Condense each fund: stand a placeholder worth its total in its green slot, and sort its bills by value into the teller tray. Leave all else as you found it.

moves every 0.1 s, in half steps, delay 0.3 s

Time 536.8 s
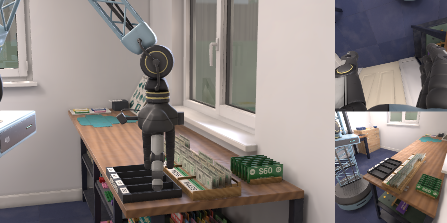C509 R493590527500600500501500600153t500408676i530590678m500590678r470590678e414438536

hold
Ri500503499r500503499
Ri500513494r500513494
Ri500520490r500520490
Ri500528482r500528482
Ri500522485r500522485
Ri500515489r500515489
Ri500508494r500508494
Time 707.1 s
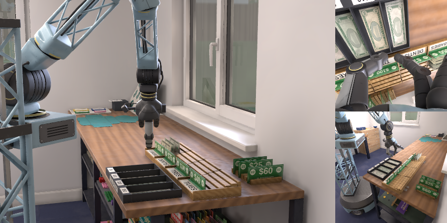C509 R482605683500598521500479598014t500481676i530625657m500517678r470625657e473454587

R528500592489540502500e513516603
R530500598489544504500e515524605
R533500607489548506500e516534608
R535500616489550506500e515546612
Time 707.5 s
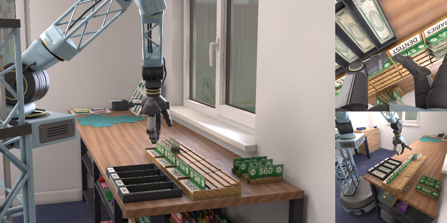C509 R489605704503599511533488594013t500481676i530625657m500517678r470625657e480459611

R536500620488552508500e515554612
R538500620488554510500e513562611
R540502621490554510500e510568606
R538502618492552509500e506572599
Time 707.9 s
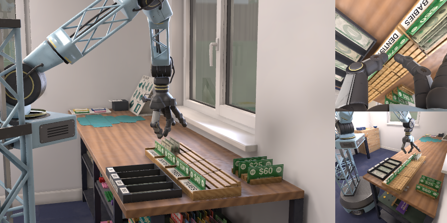C509 R497605728500600501565499576013t500481676i530625657m500517678r470625657e484469634

R536502612494550509500e503574595
R533514597496542509500
R529534578496534507500
R520550549499522504500
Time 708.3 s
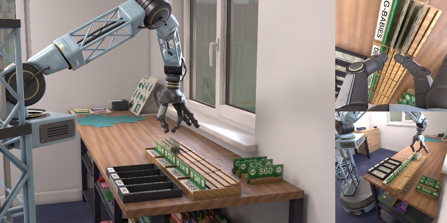C509 R504605750493600496587509549013t500481676i530625657m500517678r470625657e486480651

R512558521
R513548505502502498500
R518534502e510528502
R518524504
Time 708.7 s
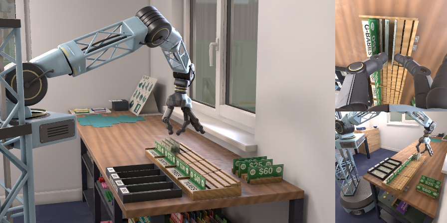C509 R510614765486599495595515528013t500481676i530625657m500517678r470625657e486498668

R510524500
R504518501
hold
hold
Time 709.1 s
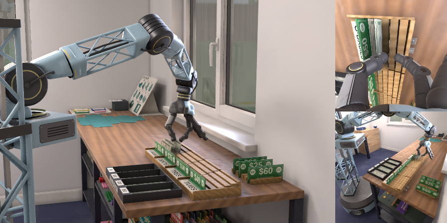C509 R513620766487599496595514528013t500481676i530625657m500517678r470625657e488504669

hold
Rt500506500m500496500
hold
Rt500506499
Rt500505499m500495499
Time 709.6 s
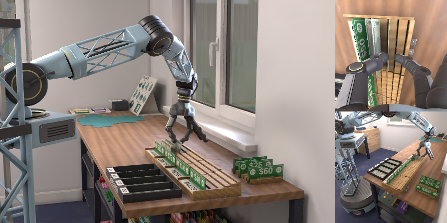C509 R513622766487599496595514528013t500481676i530625657m500517678r470625657e488504670

Rt500504499m500495499
hold
Rm500497499
hold
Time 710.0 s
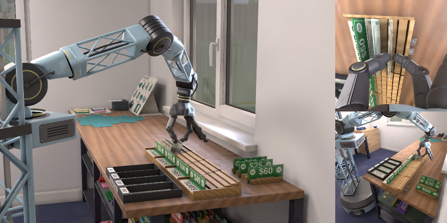C509 R513622766487599496595514528003t500487676i530625657m500513678r470625657e488504670

hold
R500476500
R500450500501500496500
R502422500504500489500e485438483
R502412502506500483500e478424479
R503420503505500485500e477432483
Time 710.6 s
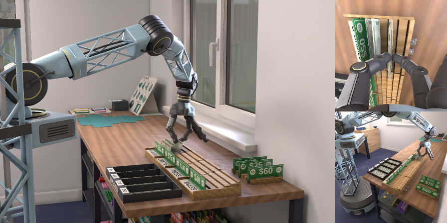C509 R513620766487599496595514528000t500488675i530624657m500510678r470625657e487503669

R502442502502500488500e480450488
R502472500501500494500
R502490500
hold
